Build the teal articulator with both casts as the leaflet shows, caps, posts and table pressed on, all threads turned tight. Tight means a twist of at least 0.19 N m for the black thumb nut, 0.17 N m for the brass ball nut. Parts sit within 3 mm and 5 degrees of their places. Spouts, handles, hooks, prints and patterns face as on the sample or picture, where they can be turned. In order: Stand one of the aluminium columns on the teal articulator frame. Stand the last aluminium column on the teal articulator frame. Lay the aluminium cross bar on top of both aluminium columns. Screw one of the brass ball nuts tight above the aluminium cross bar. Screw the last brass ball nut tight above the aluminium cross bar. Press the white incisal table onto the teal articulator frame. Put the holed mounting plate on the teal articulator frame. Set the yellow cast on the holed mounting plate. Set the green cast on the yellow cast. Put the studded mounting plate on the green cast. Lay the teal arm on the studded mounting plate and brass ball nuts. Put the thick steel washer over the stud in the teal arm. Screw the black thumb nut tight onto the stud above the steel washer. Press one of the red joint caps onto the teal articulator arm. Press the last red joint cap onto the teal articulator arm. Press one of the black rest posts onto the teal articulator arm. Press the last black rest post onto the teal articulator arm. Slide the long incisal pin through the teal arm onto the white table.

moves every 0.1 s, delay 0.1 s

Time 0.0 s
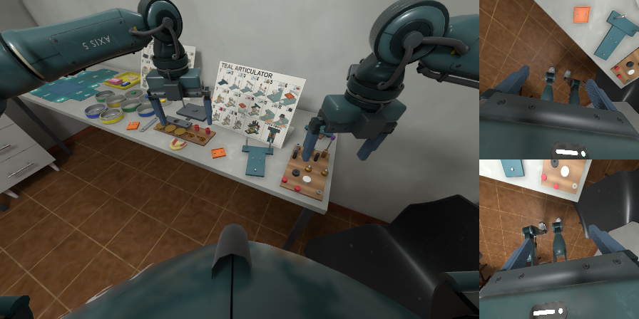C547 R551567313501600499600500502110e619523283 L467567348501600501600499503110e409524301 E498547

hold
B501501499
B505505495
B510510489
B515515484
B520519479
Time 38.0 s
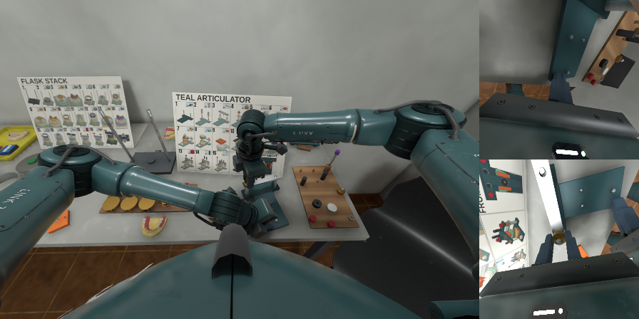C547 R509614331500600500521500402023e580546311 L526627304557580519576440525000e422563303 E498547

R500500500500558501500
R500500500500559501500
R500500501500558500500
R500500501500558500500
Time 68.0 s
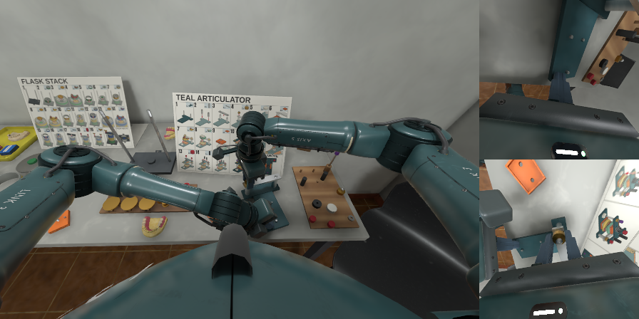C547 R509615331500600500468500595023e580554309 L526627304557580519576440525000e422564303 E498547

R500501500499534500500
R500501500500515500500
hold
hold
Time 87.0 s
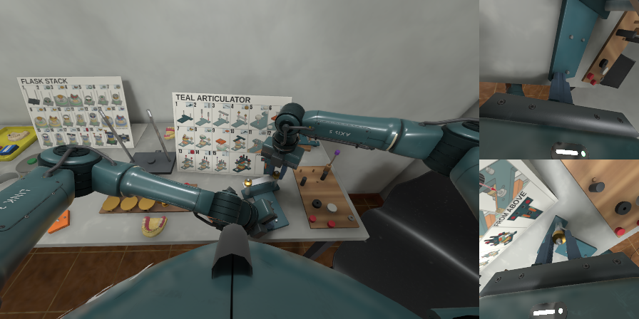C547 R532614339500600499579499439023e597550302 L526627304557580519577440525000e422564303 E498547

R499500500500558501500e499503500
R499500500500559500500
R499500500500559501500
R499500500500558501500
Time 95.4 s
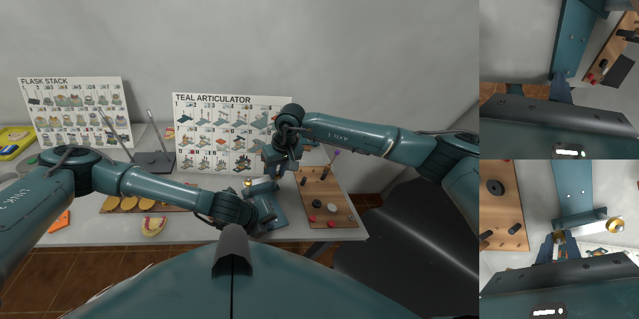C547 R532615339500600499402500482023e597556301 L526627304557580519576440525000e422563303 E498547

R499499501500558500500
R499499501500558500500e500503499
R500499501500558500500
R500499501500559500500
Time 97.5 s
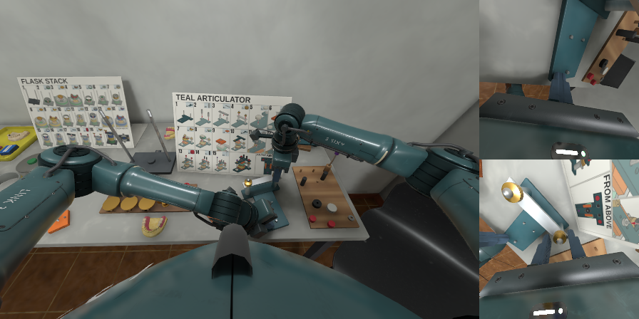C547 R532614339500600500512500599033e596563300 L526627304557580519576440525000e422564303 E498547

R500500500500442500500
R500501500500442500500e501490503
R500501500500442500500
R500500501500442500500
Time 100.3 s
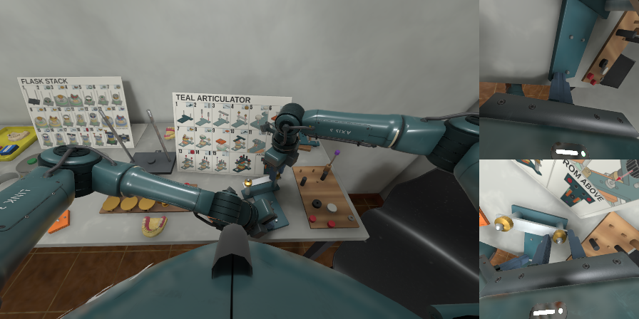C547 R532614339500600499569500572033e597548303 L526627304557580519576440525000e422564303 E498547

R500501500500500500467
hold
hold
R500500500
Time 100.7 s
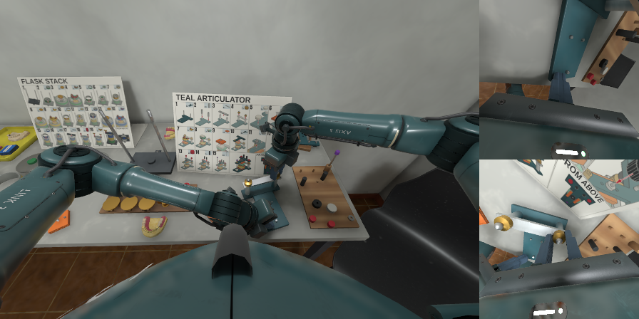C547 R532614339500600500569500573024e597548303 L526627304557580519576440525000e422564303 E498547

hold
R500502500
R500504500500504500500
R500505500500524500500
R500505500500545500500e500501500
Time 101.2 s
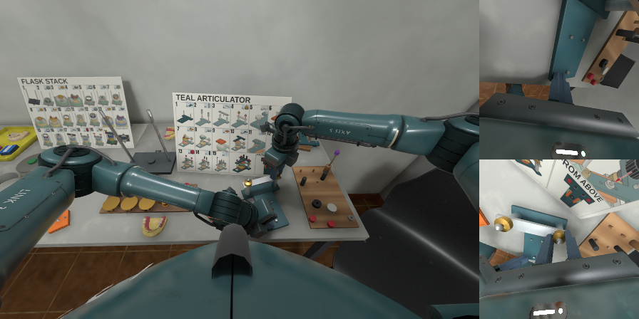C547 R532615339500600500572500569023e597548303 L526627305557580519576440525000e422564303 E498547

R500505500500556500500
R500505500500558501500
R500505500500558501500
R500505499499558501500
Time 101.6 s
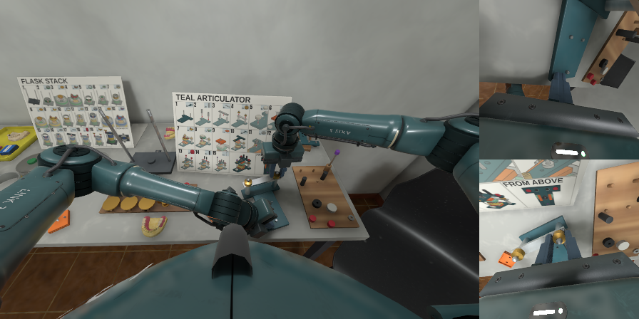C547 R532614339500600500600500498023e597548303 L526627305557580519576440525000e422563303 E498547

R499505499499559501500
R499505499499559501500
R499504500500558501500
R499504500500559501500
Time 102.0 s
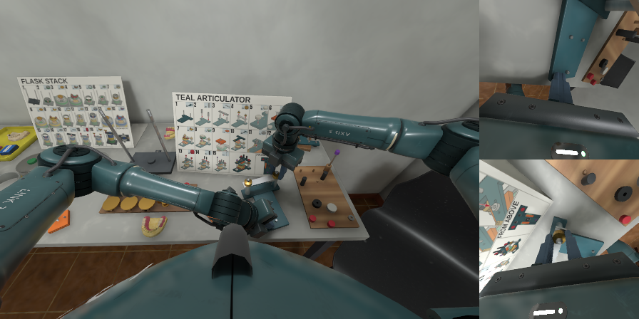C547 R532614339501600500565499424023e597550303 L526627305557580519576440525000e422563303 E498547

R499504500500559501500
R499504500500559501500
R499504500500559501500
R499504500500558501500
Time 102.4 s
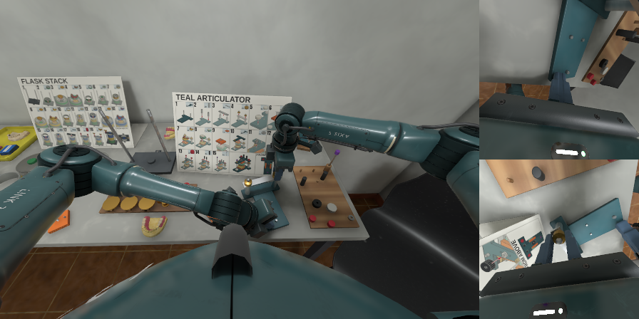C547 R533614339501600499487499401023e597553302 L526627305557580519576440525000e422563303 E498547

R499504500500558501500e500504499
R499504501500559500500
R499504501500559500500
R499504501500559500500
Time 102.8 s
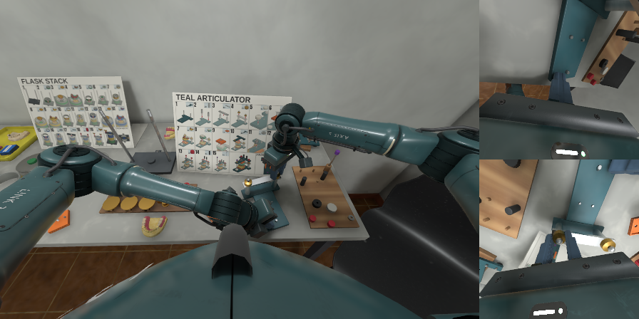C547 R532614339500600499418500443023e597554302 L526627305557580519576440525000e422563303 E498547

R499504501500559500500
R499504501500560500500
R499504501500559500500
R499504501500559500500
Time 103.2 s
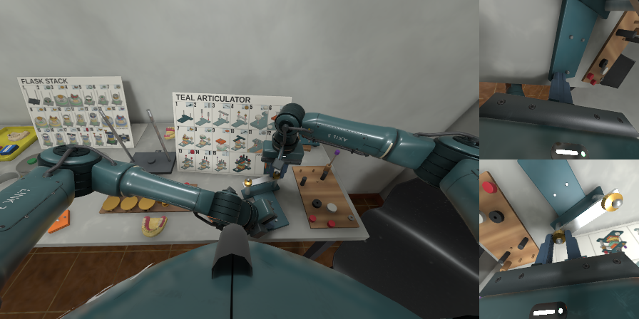C547 R532614339500600499403500523023e597557301 L526627305557580519576440525000e422563303 E498547

R500504501500559500500
R500504501500560500500
R500504500500560500500
R500503500500556500500e500505498
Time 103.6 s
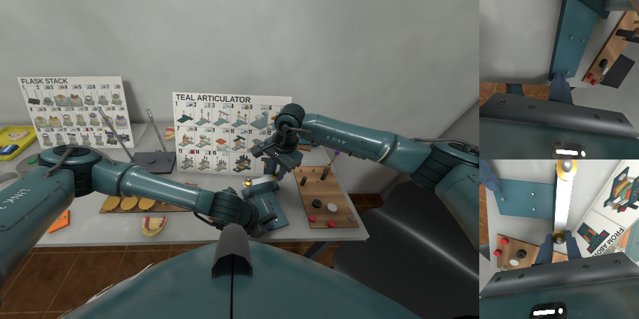C547 R532615339500600500451501587023e596560300 L526627305557580519576440525000e422563303 E498547

R500503500499537500500
R501503501499518500500
hold
hold
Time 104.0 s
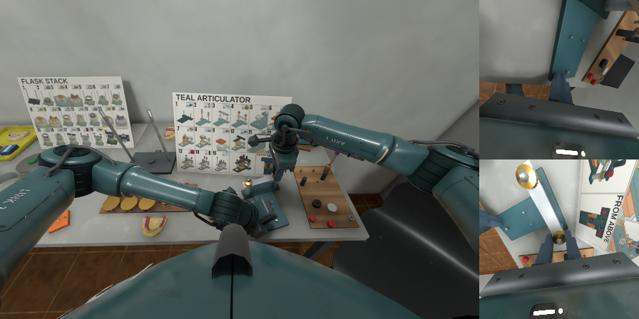C547 R532615339500600499490501600023e596562300 L526627305557580519576440525000e422564303 E498547

R500503500500525500500
R500503500500544500500
R501503500500536500500
hold
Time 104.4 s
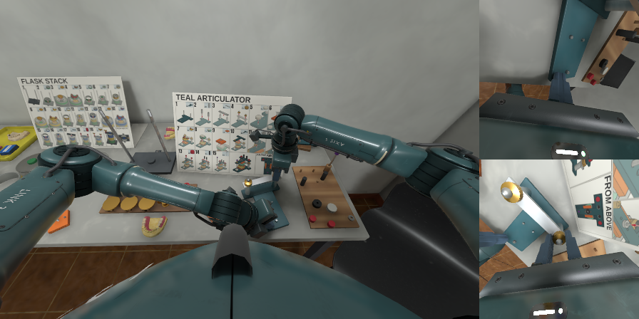C547 R532615339500600500526500596023e596563300 L526627304557580519576440525000e422564303 E498547

hold
R501502500499502500500
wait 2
R501500499
R501498499499502500510
hold
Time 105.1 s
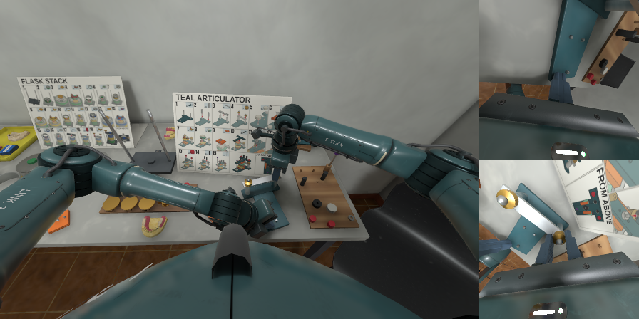C547 R532615339500600500531500595023e596563299 L526627304557580519576440525000e422564303 E498547

hold
R500500501
R500500501500497500500
R500500501500477500500
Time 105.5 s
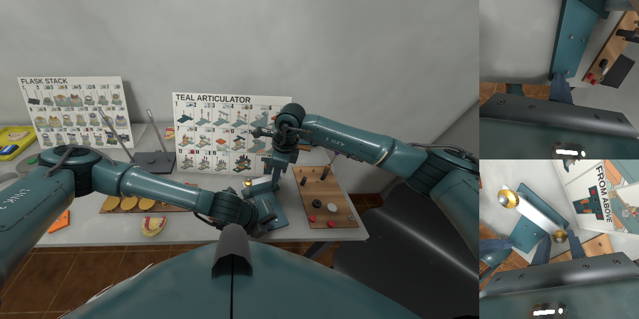C547 R532614339500600499533501594033e596563299 L526627304557580519576440525000e422563303 E498547

R500501500500456500500
R501501500500444500500
R501500500500443500500
R500500501501442501500
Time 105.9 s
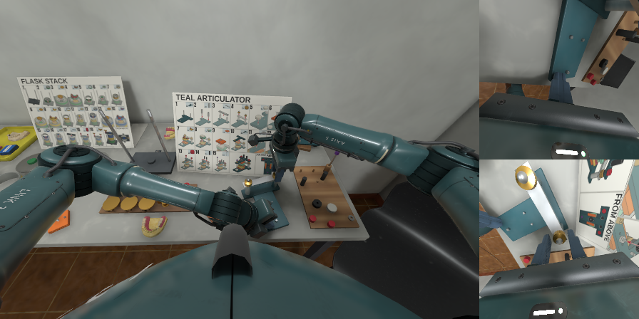C547 R532615339500600499482501598033e596561300 L526627304557580519576440525000e422564303 E498547

R500500501501442501500
R500500500500442500500
R500500500500443500500
R500501500500442500500
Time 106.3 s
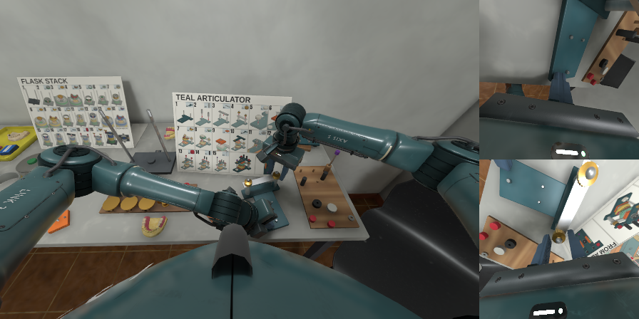C547 R532614339500600499415500553033e597559301 L526627304557580519576440525000e422564303 E498547

R500500501500446500500
R500500500500466500500
R500500500500487500500
hold
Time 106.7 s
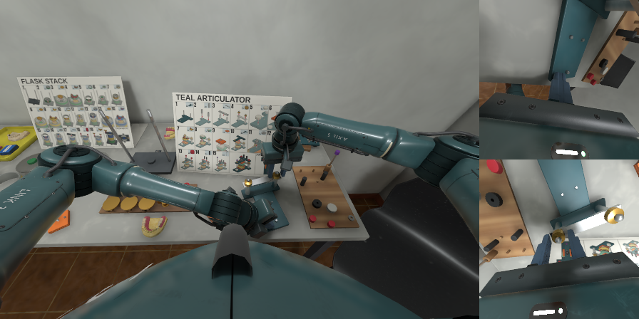C547 R532614339500600499401500485033e597557301 L526627304557580519576440525000e422564303 E498547

R500501501500500500467
hold
hold
hold
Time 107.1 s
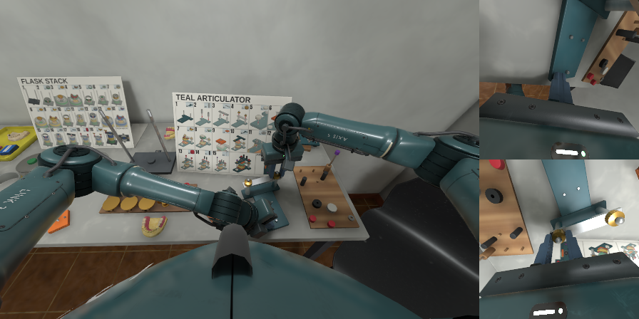C547 R532614339500600499401500483024e597557301 L526627304557580519576440525000e422564303 E498547

hold
R500502500
R500504500500504500500
R500504500500523500500
R500505500500545500500e500503499
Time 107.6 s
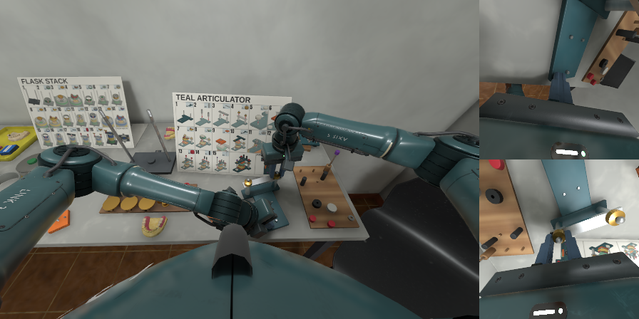C547 R532614339500600500401500487023e597557301 L526627305557580519576440525000e422564303 E498547

R499504499500557501500
R499504499500559501500
R499504500499560501500
R500503500499561500500
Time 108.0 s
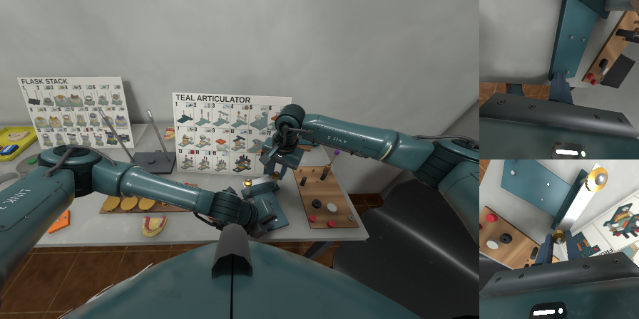C547 R532615339500600500419500559024e597558301 L526627305557580519576440525000e422564303 E498547

R500503500499561500500
R500503501500556500500
R501502501500538500500
hold
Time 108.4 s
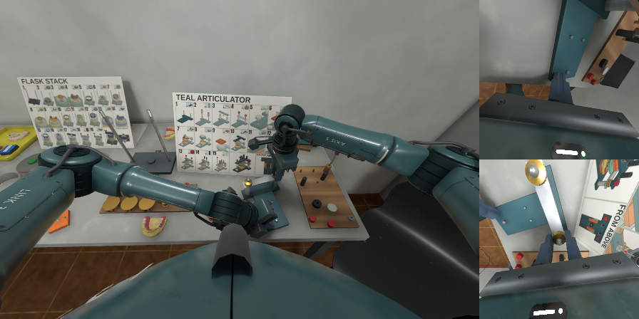C547 R532615339500600500483500599024e596562300 L526627305557580519576440525000e422564303 E498547

R501502500
hold
R501502500500502500510
hold
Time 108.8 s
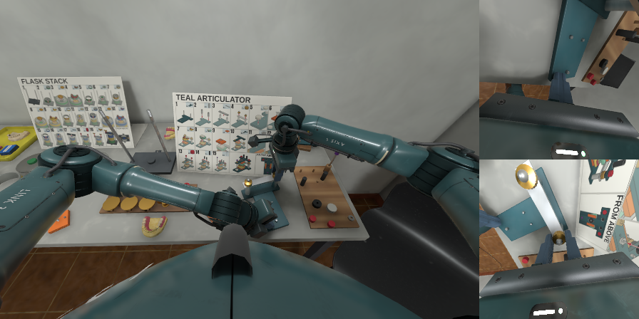C547 R532615339500600500490500599024e596562300 L526627304557580519576440525000e422564303 E498547

hold
hold
R500499501 L499502500
R502492500 L495491499
R507485500500499500508 L490479497
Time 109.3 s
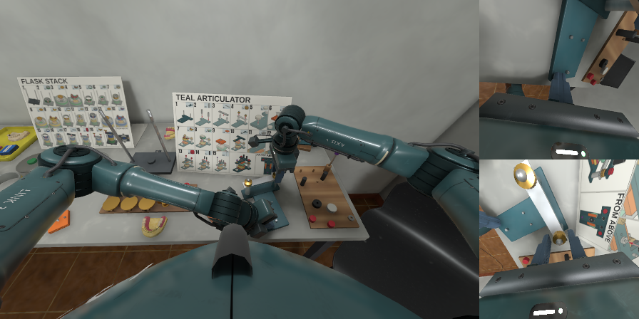C547 R532615339500600500491500600033e596563299 L526627304557580519576440525000e422564303 E498547

R524489499500495500500 L489471498500500501500
R540500498500492500500 L487474501499500503500
R550507494500490500500 L473477505497500508500e486464503
R550509489500489500500 L456481507496500513500
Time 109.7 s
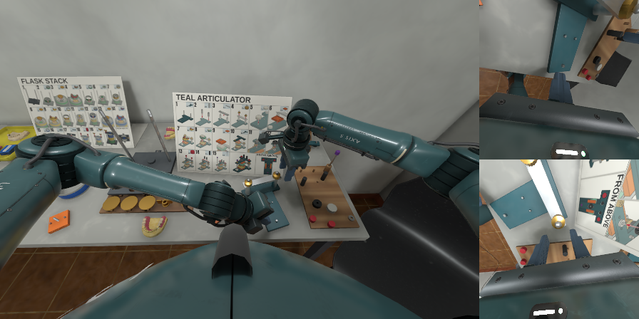C547 R541612338500600500486500599041e603560296 L521617304555582518578442525000e418556304 E498547

R547509482500489500500 L446483509495500516500
R545509477500489500500 L444483509494500516500
R542509471500490500500 L443482508494500517500
R538509467500490500500 L444482508495500517500
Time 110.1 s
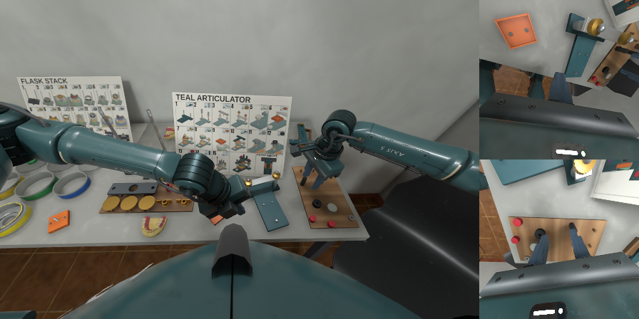C547 R561616331500600500470500595041e618558282 L501609307537592512587460528000e407539302 E498547

R531510467499491499500 L444482508495500517500
R524512471499493499500 L444482508494500516500e481477483
R513516483500496500500 L443482509494500517500e482478483
R505518494 L447483509495500516500e486483485
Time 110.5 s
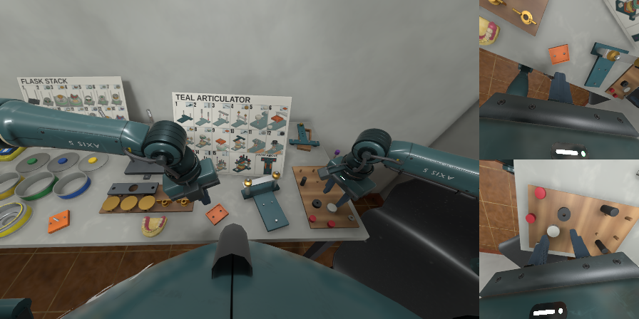C547 R575620318500600499458501591041e628553267 L478601311515599505594484531000e397529295 E498547

R501513500 L466490505497500510500e491490490
L487497502
hold
L500500501
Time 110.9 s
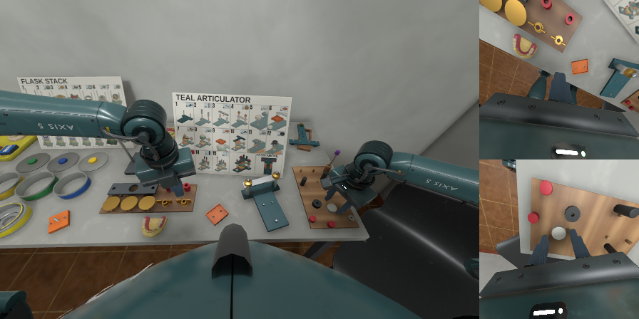C547 R576625317500600500457500590041e628554265 L463597313501600501595499531000e393524290 E498547

R500501500
R500506500
R500512499
R500513500
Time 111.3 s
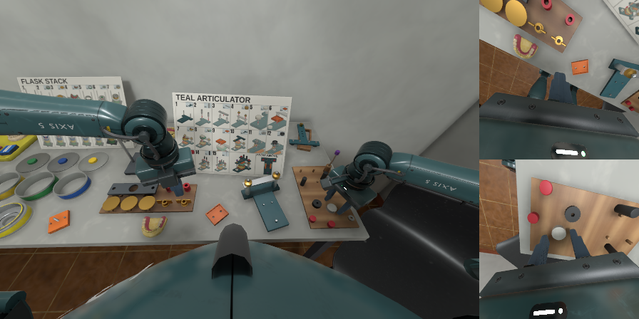C547 R576626317500600500457500590041e628555265 L463597313501600501595499531000e393524290 E498547

R499510500
R500505500
R500502500
hold
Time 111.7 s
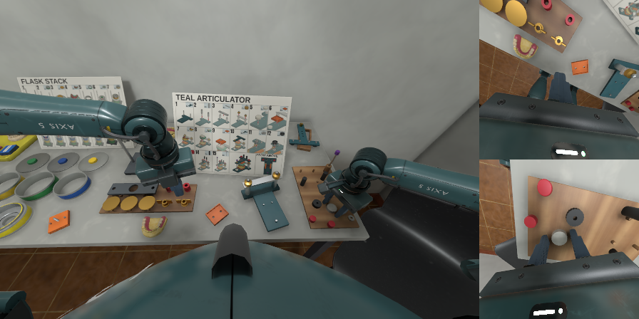C547 R576630316500600500457500590041e628556266 L463597313501600501595499531000e393524290 E498547

R500500500499500500460
R500500500
hold
hold
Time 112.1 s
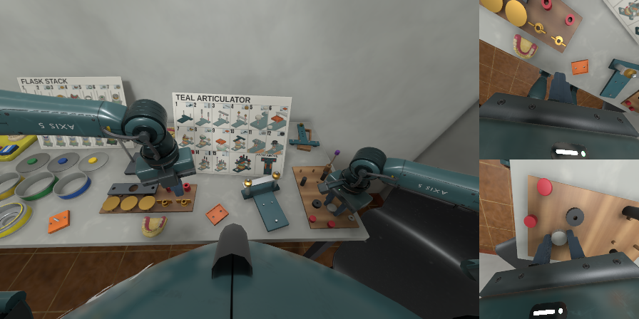C547 R576630317500600499457501590029e628556266 L463597313501600501595499531000e393524290 E498547

R500496500
R500477500
R500460500501496500500
R500468500501477500500e504486498
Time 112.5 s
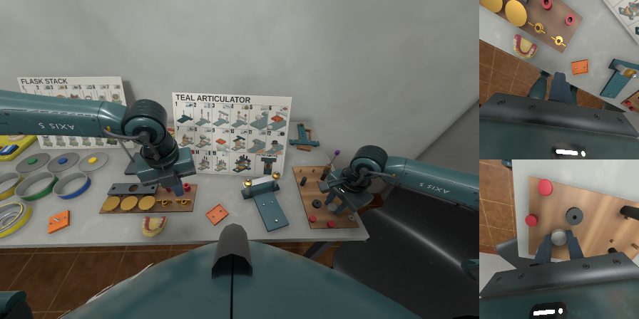C547 R576627316500600499457501590028e628555266 L463597313501600501595499531000e393524290 E498547

R500488500500457500500e501491502
R500499500499445500500
R497500500500446500500 L500500500
R480500495500460500500
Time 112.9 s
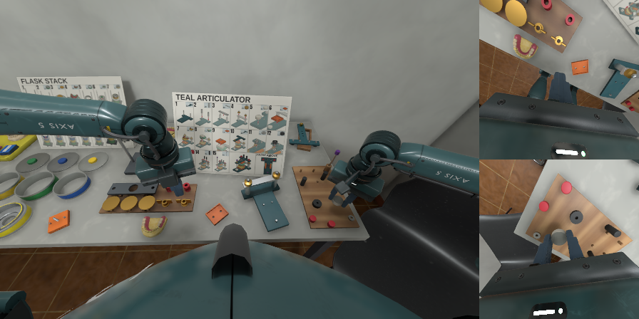C547 R576618317500600499418500557028e629551265 L463597313501600501595499531000e393524290 E498547

R462500491500476500500
R452500489500484500500
R451500489500486500500
R451500489500486500500
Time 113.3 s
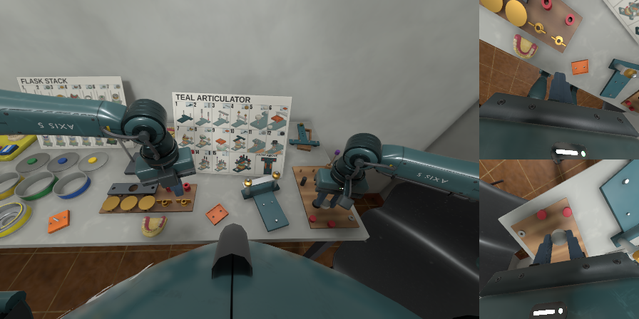C547 R563618314500600499401500517028e625555273 L463597313501600501595499531000e393524290 E498547

R450500488500485500500
R451500488500486500500e470511532
R452501488500486501500
R460504491500488501500
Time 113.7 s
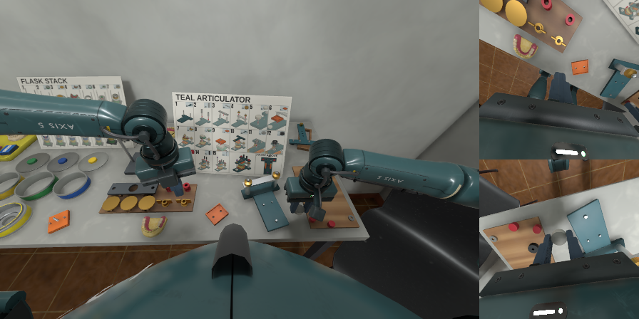C547 R542618309501600499400500496028e613561286 L463597313501600501595499531000e393524290 E498547

R471509493500491500500
R484515496
R495518499
R500512500500500501500
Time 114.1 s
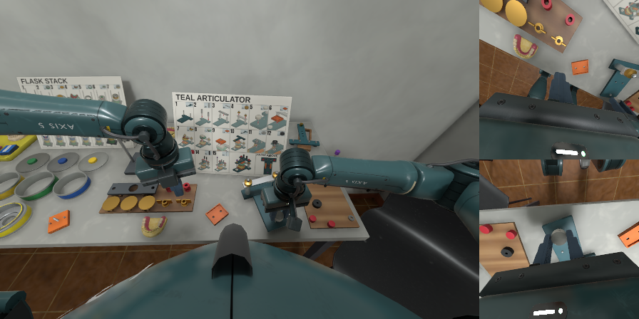C547 R530622306501600499402501482028e603565293 L463597313501600501595499531000e393524290 E498547

R501504500
hold
hold
R501502500
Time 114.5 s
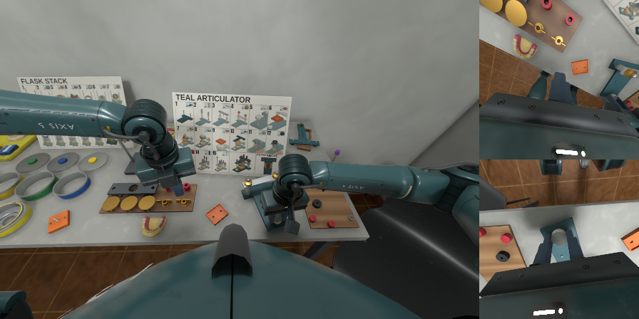C547 R530625306500600499402500482028e603567292 L463597313501600501595499531000e393524290 E498547

R501504500
R501506500
R500506500
R500507500
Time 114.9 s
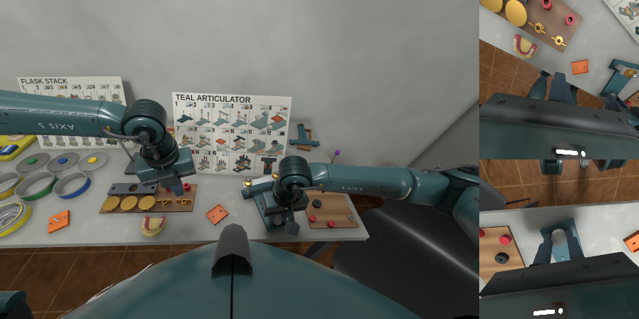C547 R530626306500600499402500482028e603567292 L463597313501600501595499531000e393524290 E498547

R500506500
R500504500
hold
hold
R500501500500500499510
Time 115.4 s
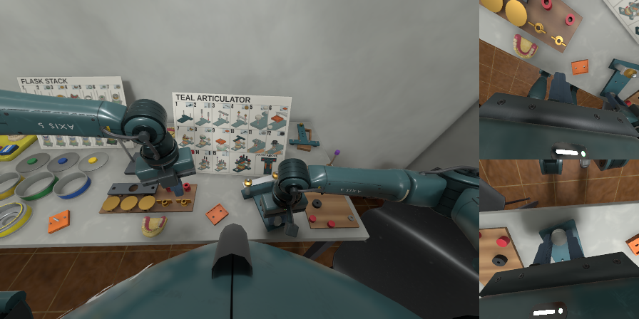C547 R530628306500600499402500482028e603568292 L463597313501600501595499531000e393524290 E498547

hold
hold
hold
R500496500
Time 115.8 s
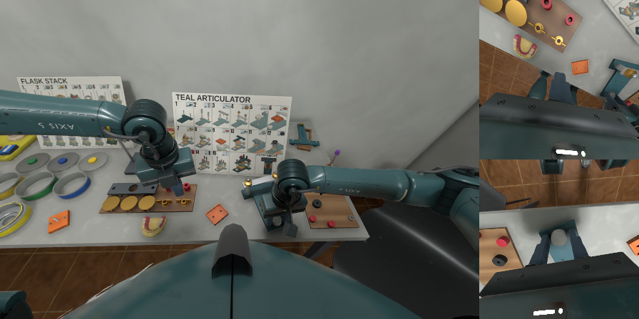C547 R530628306501600499402501483038e603568292 L463597313501600501595499531000e393524290 E498547

R500488500
R500487500500500501462
R500492499
R500498500500500500500
